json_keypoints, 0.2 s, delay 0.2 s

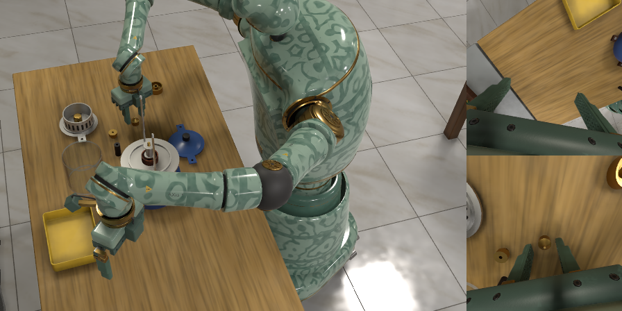R 488 -198 32, 0 -1 -100, -91 -41 1, 39. L 607 419 289, -1 -1 -100, -66 -75 2, 110. Base. Camera 636 1118 1361, -22 -62 -75, -96 28 5
{"right": {"points": [488.2, -197.4, 152.1, 514.7, -186.0, 32.0, 460.8, -210.0, 32.3]}, "left": {"points": [607.7, 420.8, 408.6, 563.8, 370.3, 289.6, 649.4, 468.1, 287.6]}, "base": [0.0, 0.0, 0.000]}

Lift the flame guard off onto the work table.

{"right": {"points": [490.6, -168.8, 237.5, 515.4, -155.5, 117.2, 463.2, -182.8, 117.8]}, "left": {"points": [607.5, 420.9, 408.6, 563.7, 370.4, 289.7, 649.2, 468.2, 287.6]}, "base": [0.2, 0.2, 0.000]}
